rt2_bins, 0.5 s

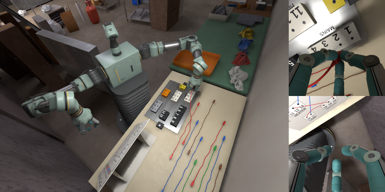R 365 -371 321, 0 0 -100, -65 -76 0, 23, tips 0 -20 147, 17 9 146, -17 9 146. L 448 378 114, -1 2 -100, -34 94 2, 9, tips 0 15 147, 11 0 143, -11 0 143. Base. Camera 803 -250 947, -53 28 -80, 58 81 -10

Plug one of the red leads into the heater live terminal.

0 128 128 128 128 128 128 214 128 128 128 128 128 128 128 128 128 101 88 126 62 104 132 255 128 128 128 128 128 128 128 128 128 128 128 128
